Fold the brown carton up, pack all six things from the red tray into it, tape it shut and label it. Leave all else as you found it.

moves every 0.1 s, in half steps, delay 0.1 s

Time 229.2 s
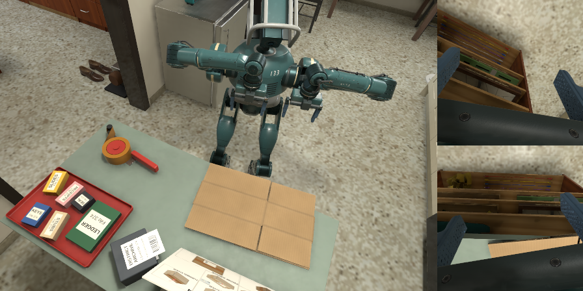C552 R539681438500600500598500481110e471639466 L594688441500600500598500482110e667651449

hold
E490502
E465508
E432515
E406520
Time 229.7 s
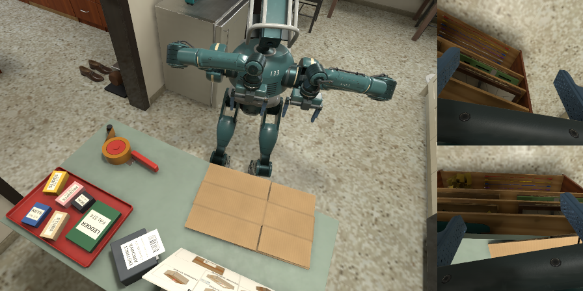C552 R539681438500600500598500481110e471639466 L594688441500600500598500482110e667651449

E397522
E409519
E439513
hold
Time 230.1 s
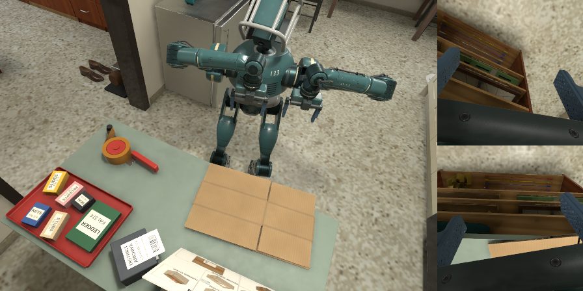C552 R539681438500600500598500481110e471639466 L594688441500600500598500482110e667651449

hold
hold
hold
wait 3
R500496500 L500496500
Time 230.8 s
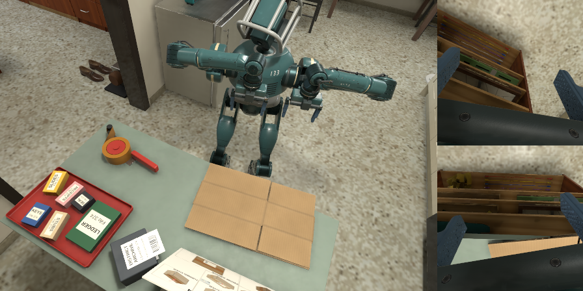C552 R539681438500600500598500481110e471639466 L594688441500600500598500482110e667651449

R500488500e500488500 L500488500e500488500
R500476500e500474500 L500476500e500474500
R500466500e500464500 L500466500e500464500
R500458500e500460500 L500460500e500460500
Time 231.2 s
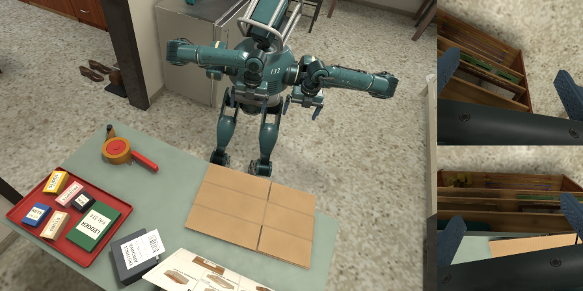C552 R539677437500600500598500481110e471636466 L594684441500600500598500482110e667649449

R500450500e501456502 L500450500e498456501
R500452500e501458502 L500452500e498458501
R500460500e500462500 L500458500e500462500
R500462500e500462500 L500462500e499462498
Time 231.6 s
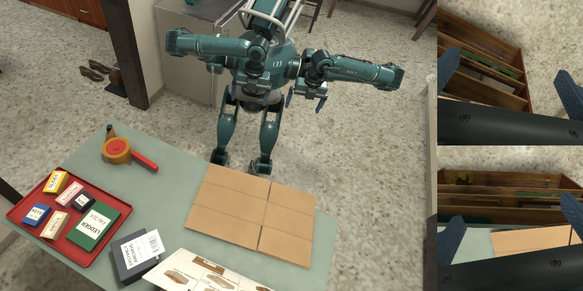C552 R539666437500600500598500481110e471626466 L594673441500600500598500482110e667639449

R500460500e500460500 L500462500e500460500
R500462500e500460500 L500462500e500460500
R500462500e500460500 L500460500e500460500
R500460500e500460500 L500460500e500460500
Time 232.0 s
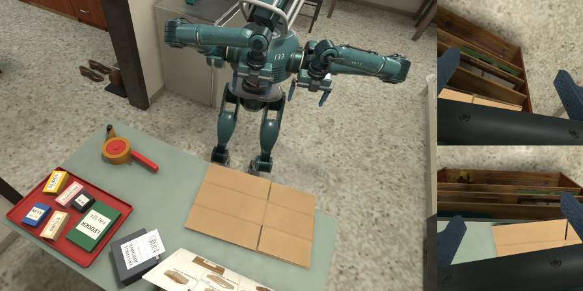C552 R539657437500600500598500481110e471617466 L594665441500600500598500482110e667630449

R500460500e500462500 L500462500e500460500
R500460500e500462500 L500460500e500460500
R500464500e500462500 L500462500e499462498
R500462500e500460500 L500462500e499462498
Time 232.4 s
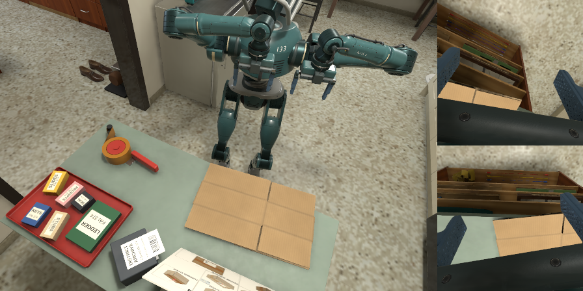C552 R539648437500600500598500481110e471609466 L594656441500600500598500482110e667621450

R500462500e500460500 L500462500e500460500
R500460500e500460500 L500460500e500460500
R500460500e500460500 L500460500e500460500
R500460500e500460500 L500460500e500460500
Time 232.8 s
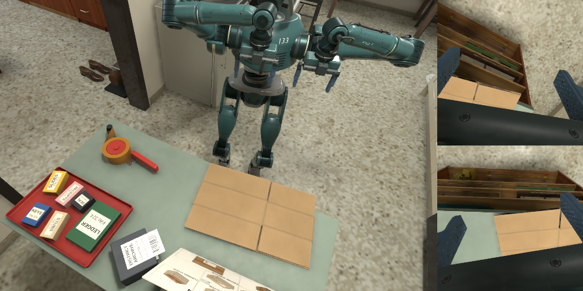C552 R539640437500600500598500481110e471600466 L594647441500600500598500482110e667613449

R500460500e500460500 L500460500e500460500
R500462500e500460500 L500462500e500460500
R500466500e499462498 L500468500e500462500
R500476500e498468497 L500476500e502468499
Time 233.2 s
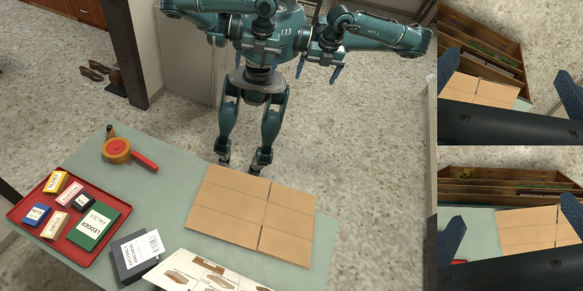C552 R539631437500600500598500481110e471591466 L594638441500600500598500482110e667604449

R500488500e499482498 L500486500e502482499
L500496500
hold
hold
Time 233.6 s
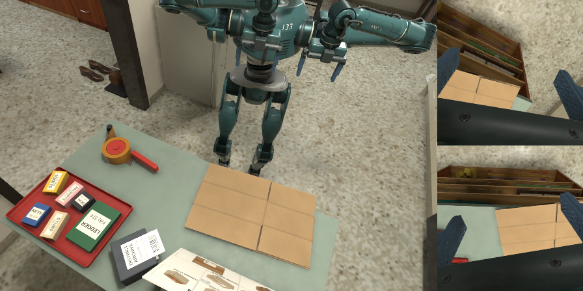C552 R539629438500600500598500481110e471586466 L594636441500600501598500482110e667599449

hold
R500498500
B501501500
B503505498
B506510496
B509516495
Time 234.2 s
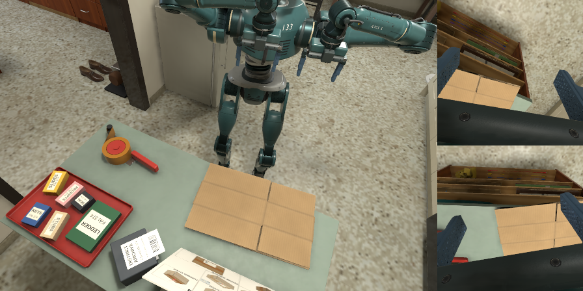C552 R539629437500600500598500481110e471586465 L595636441500600500598500482110e667599448

B512521494
B514525492
B517528490
B519531489
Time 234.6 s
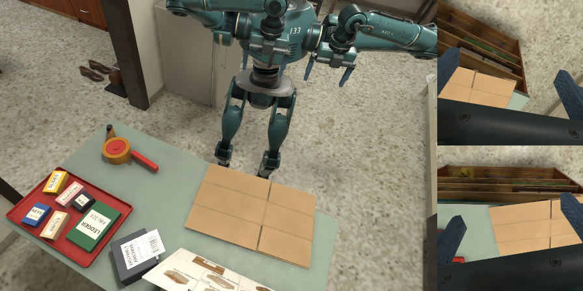C552 R546629431500600500598500479110e478586461 L601636434500600500598500480110e674599440

B520534489
B520535488
B520534488
B520534488
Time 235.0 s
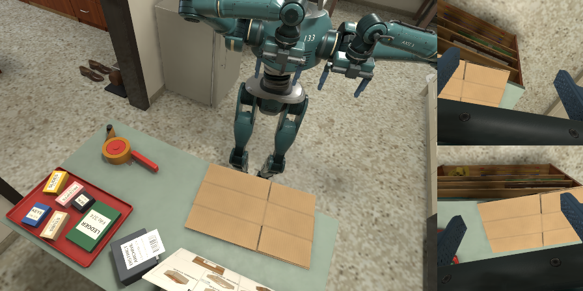C552 R555629420500600500597500475110e488586452 L611636421500600501597500477110e683599425

B519532489
B518530490
B516527491
B513523492
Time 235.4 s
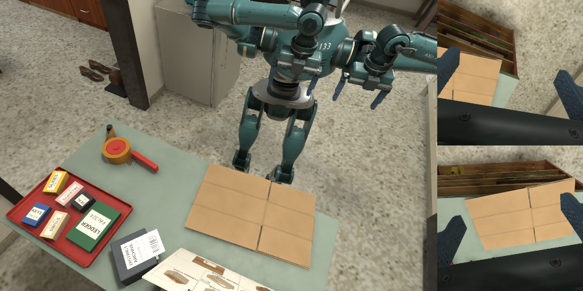C552 R564629409500600500596500472110e499586444 L620636408500600501596500473110e692599409

B511518494
B508513496
B504507498
hold
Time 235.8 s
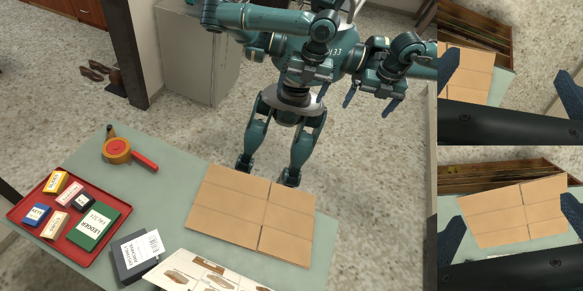C552 R570629402500600500595500470110e504586438 L625636400500600501596500471110e698599400

hold
hold
hold
hold
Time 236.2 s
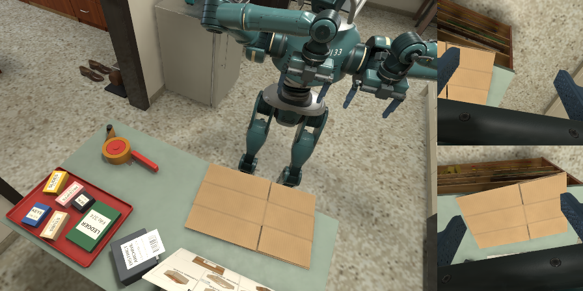C552 R569628403500600500595500470110e505586438 L625636400500600500596500471110e698599400

hold
hold
hold
R503502500500500497500
R509502498501502494500
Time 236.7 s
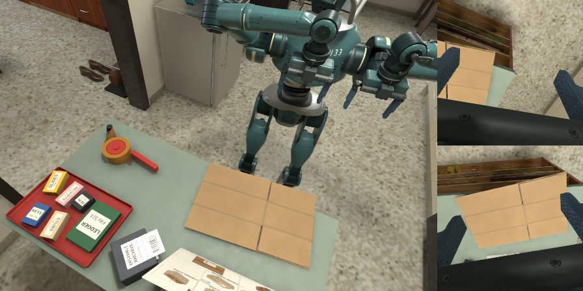C552 R570629402500600500595500470110e505586438 L625636400500600500596500471110e698599400

R516504497502504490500
R524506498503506485500e497506497
R532508498504506479500e496508498
R539508497505508475500e495510497
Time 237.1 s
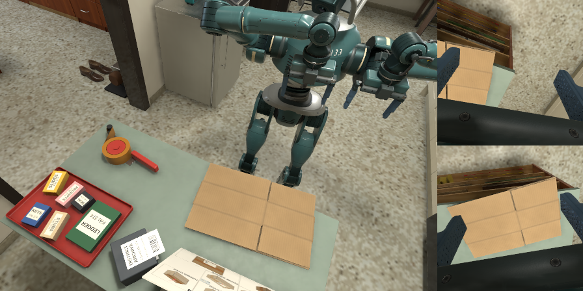C552 R574630402510600502594492467110e504588437 L625636400500600501596500471110e698599400

R545506495507512471500e492514494
R551502492508516465500e489518493
R555498491511518460500e489522493
R560492488513520456500e489524493
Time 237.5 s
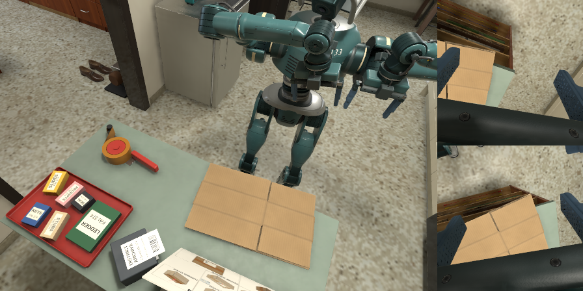C552 R585631401533594505586472457110e503591436 L625636400500600500596500471110e698599400

R563486482515524455500e489524493
R561478476518528452500e488526492
R557470469520532448500e487530493
R552462460523536445500e485532494
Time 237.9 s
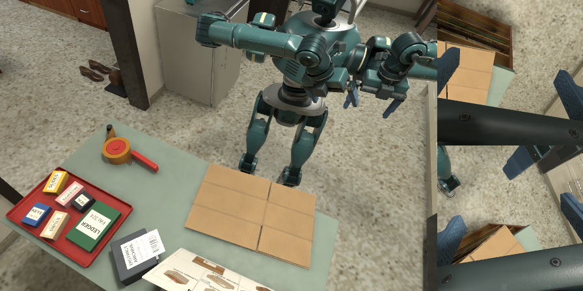C552 R598627396565575506561452437110e501596434 L625636400500600500596500471110e698599400

R545456451526538443500e487534493
R535452438530542442500e485536494
R519454428531546444500e485540494
R507458422533546442500e485544494
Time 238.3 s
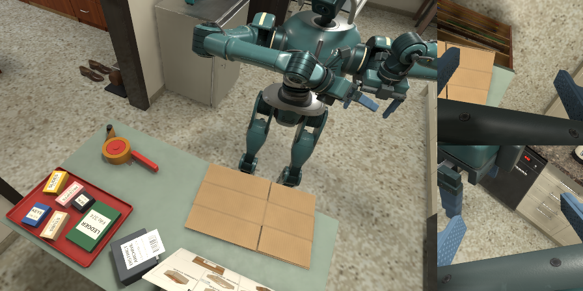C552 R607617384591541493516452414110e498603433 L625636400500600500596500471110e698599400

R499468426532544441500e487550493
R497482436530542442500
R496492454529536443500
R493498469531532444500
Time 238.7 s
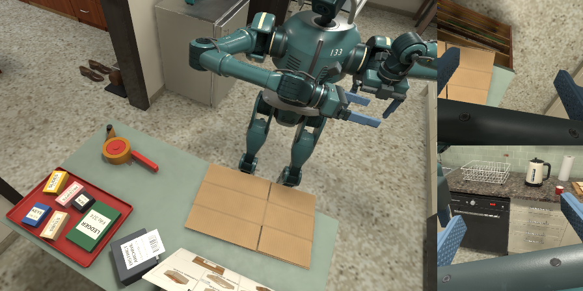C552 R608612369595504468469478407110e495614431 L625636400500600500596500471110e698599400

R484504477534534444500
R468512477537536444500
R454522475540536447500
R443534477543538452500e498592517
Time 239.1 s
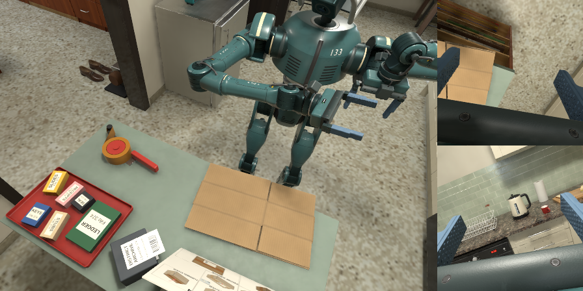C552 R603614364578479441445521419110e494634431 L625636400500600501596500471110e698599400

R435548481546538455500
R429562486546538458500e506586526
R425572494545538461500e508584532
R424584502548538464500e508578535
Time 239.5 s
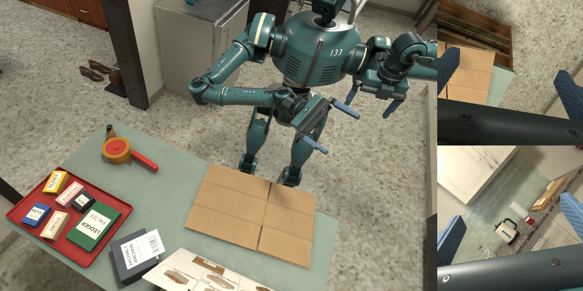C552 R588625360550483415441565452110e494653435 L625636400500600501596500471110e698599400

R424594508550538467500e507570538
R420604513553538467500e508564542
R416616517556540467500e507558543
R417624521558540466500e504550543
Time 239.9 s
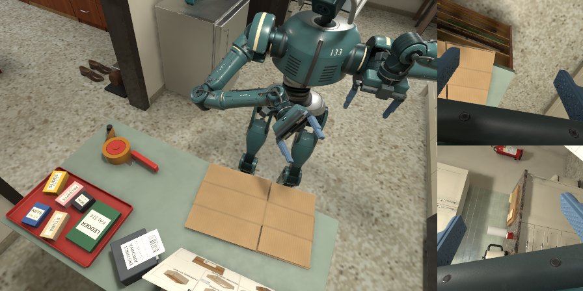C552 R570647363522511403454589499110e496669444 L625636400500600500596500471110e698599400

R419626530559542465500e504542543
R425622541557542469500e503536542
R432616550553540473500
R442604555548538476500
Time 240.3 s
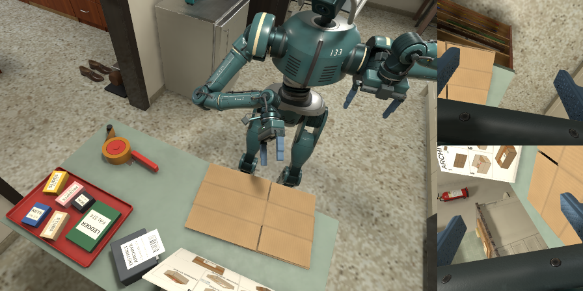C552 R553675371500550413484586549110e496679454 L625636400500600500596500471110e698599400

R450590556543536480500
R459576557539532484500
R466562553532528489500
R474548547528522493500
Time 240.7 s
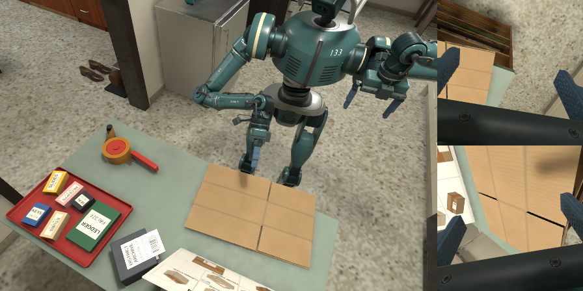C552 R542693384489575435512566574110e496684462 L625636400500600501596500471110e698599400

R480538539523518494500
R486526530515514496500
R491516520509508498500
R496506508
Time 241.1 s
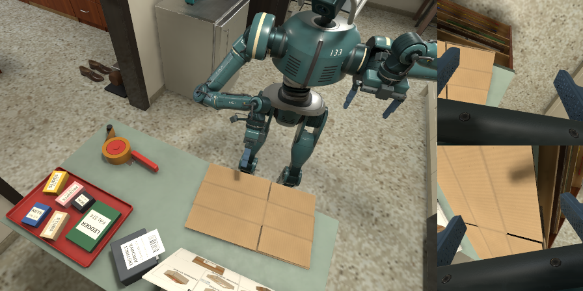C552 R538701392485584448524554580110e496686466 L625636400500600501596500471110e698599400

hold
R500502500502500499500
hold
hold
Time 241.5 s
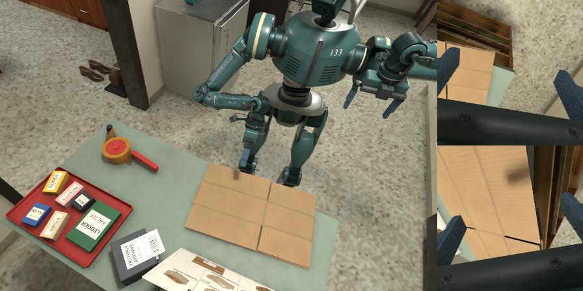C552 R538701393485585449525553581110e496686467 L625636400500600501596500471110e698599400

R500498500500500500460 L482504481479516515460
R500498500500500500460 L464506462459534528460
R500500500498500501460 L456506456453542531460
R500500500498500501460 L452506451452546529460
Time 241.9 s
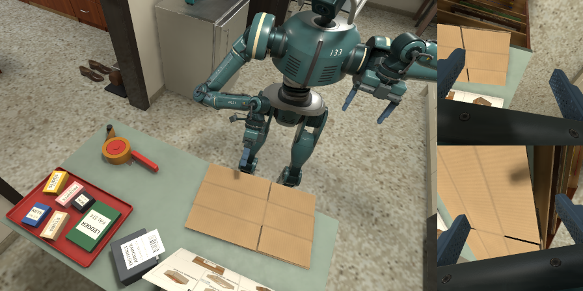C552 R538701393485585449525553581095e496686467 L620637395485597482589505455094e700601401

R500500500500500500460 L448506449452546526460
R500500500502500499460 L448506449452548524460
R500500500500500500462 L448508449451548519460e522534508
L446510449449548516460
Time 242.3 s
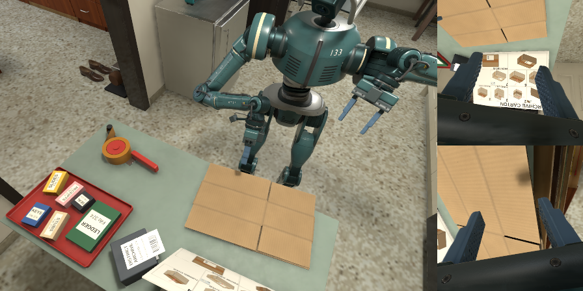C552 R538701393485585449525553581059e496686467 L609638383457581459567498425058e705609401

L447510450447548514460
L448512452446546510460
L449514456445544506465
L449516459444544504500
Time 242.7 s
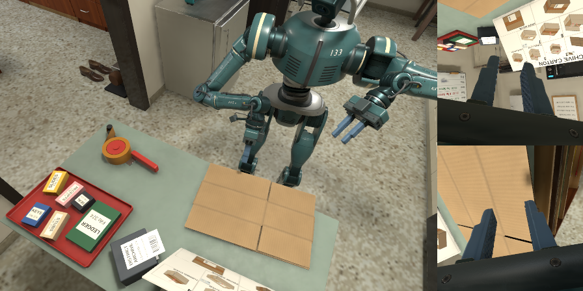C552 R538701393485585449525553581034e496686467 L597641372434557451538469413022e708617402

L451518462443542503500
R500502497 L454522465439540501500
R499508496 L455524470438538499500
R499516496 L454528475439536495500
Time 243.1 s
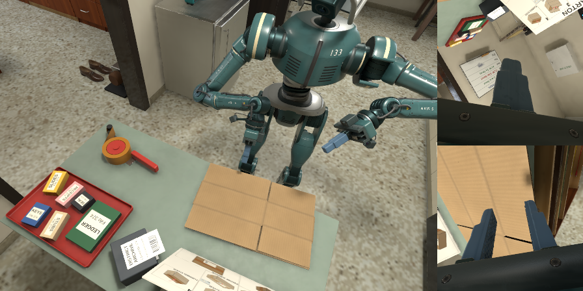C552 R538702393485585449525553581034e496686467 L586645364419535453512432428000e706625399

R499520496 L455532480439534495500
R498520494 L458536483437532495500
R497518493 L459538484437530492500
R498518494 L459540487437530492500
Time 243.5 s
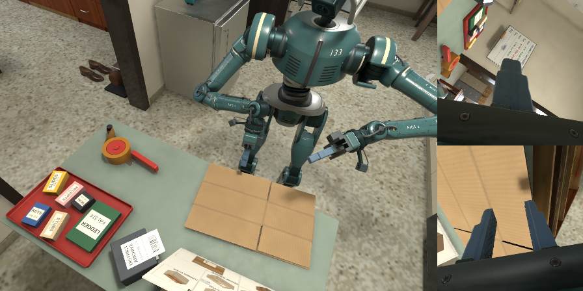C552 R538706392485585449525553581034e496687468 L576652360409518463494406467000e701634395

R498518494 L460544489437530492500
R498520494 L462548492436528491500
R498520494 L462550495437528489500
R499518496 L462554495437528489500
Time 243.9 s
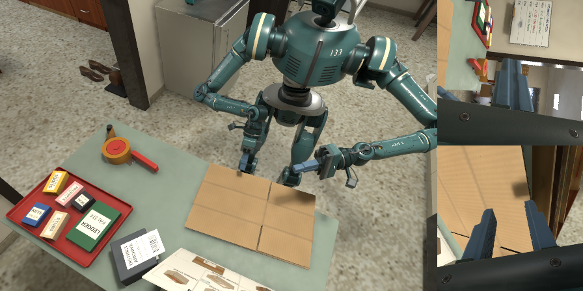C552 R537710390485585449525553581034e496687469 L567661357403511478485403518000e693645391

R499510496 L464556493439528488500
L465560495437528486500
L466562497437530486500
L467566498441532484500
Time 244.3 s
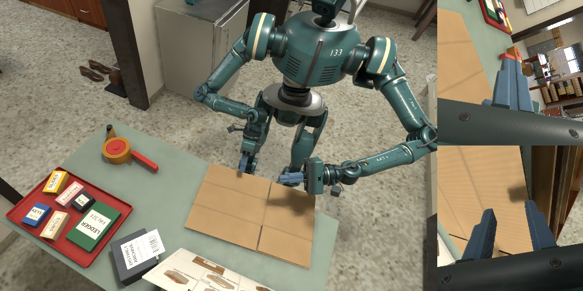C552 R537712390485585449525553581034e497688470 L559674356401514495486425565000e683655389

L470568498441532484500
L472574497441532481500
L472580497442534480500
L475580497444538479500
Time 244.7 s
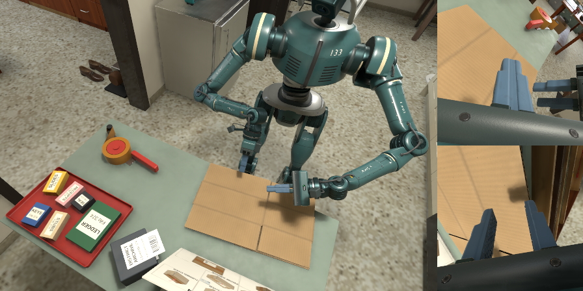C552 R537712390485585449525553581034e497688470 L552690356405528510499463593000e671660387

L477586498445540477500
L481582495451538478500
L490552498472522484500
L497516500491506495500
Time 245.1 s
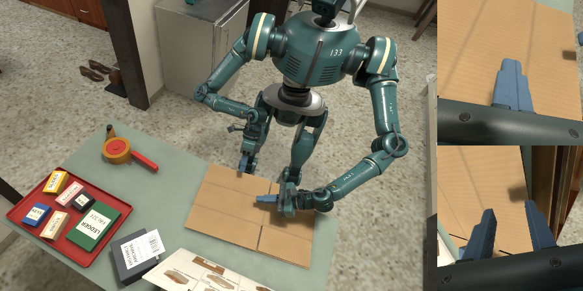C552 R537712390485585449525553581034e497688470 L547708355415549521524498597000e654661385

R501500502
L500498500500500500500
hold
R500502500 L499506498
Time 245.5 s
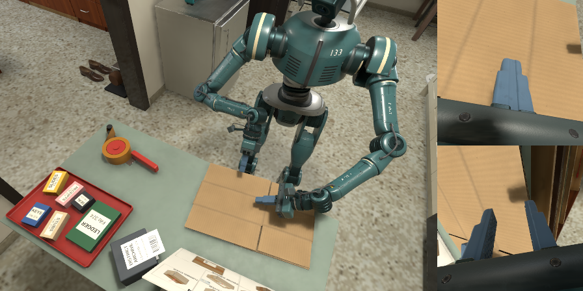C552 R537712390485585449525553581034e497688470 L547708355416550521525500597000e653661385

R498514501 L497532500
R498528501 L496556501
R498534501 L497542503500498500500
R497532500 L498514501
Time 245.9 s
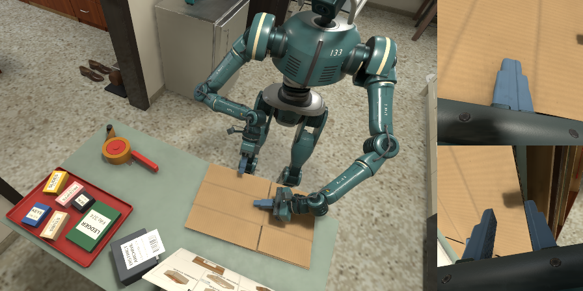C552 R537716390485585449524553581034e497688471 L546715355416549521524500597000e649665387

R495520484
R490508472
R494492479
R498478494494502502500
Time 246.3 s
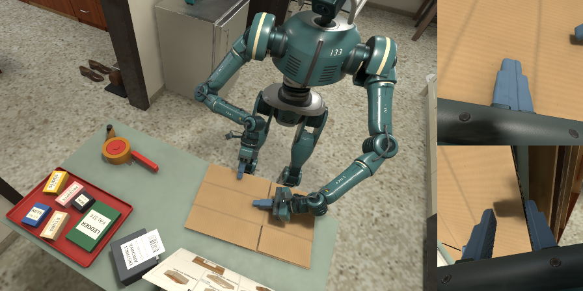C552 R536720387485585449524553581035e497688471 L546715355415549521524500597000e649665388

R500468497481502505500
R499464498471500508500
R499464496465500511500
R498462494463500512500
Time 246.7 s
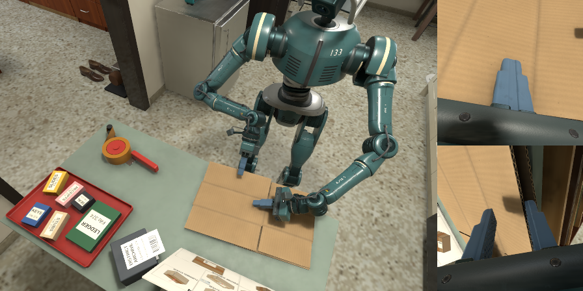C552 R536713387481575437522566572035e496688474 L546715355415549521524500597000e649665388

R497460490465500511500
R496464488466500509500
R496470488469500510500
R498478491476500509500
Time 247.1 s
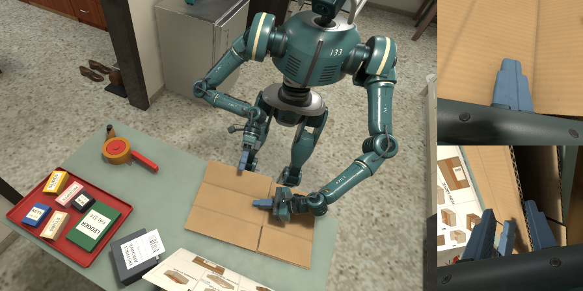C552 R535706385476554420516584552035e495689479 L546715355415549521524500597000e649665388

R501496502484500505500
R504514512488500502500
R504522515490500503500
R503526510493500503489
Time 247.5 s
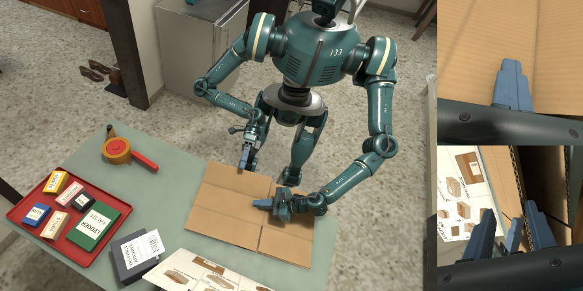C552 R535706386474544414513590542035e496690484 L546715355415549521524500597000e649665388

R491530492
R483534475502500499467
R484526477
R494512489 L509510498
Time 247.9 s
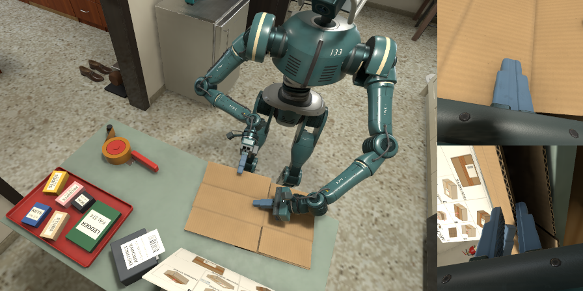C552 R534713384474542413512591540011e496690486 L546715355415549521524500597000e649665388

L538488493
L570468487
R500504500 L588468485500490500500
L599488489500482500500
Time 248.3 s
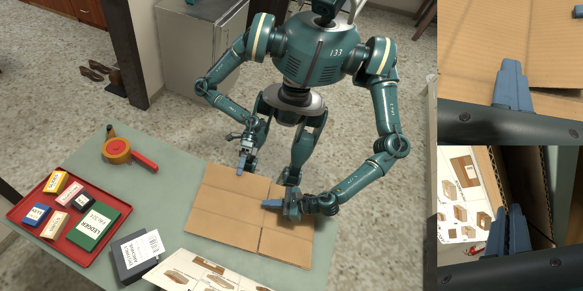C552 R533713383474541413512591540003e496690485 L556711353416550519523500597000e657663386

L605500489500476500500
L604502488500474500500
L601502488500474500500
L602502489500474500500e589478536
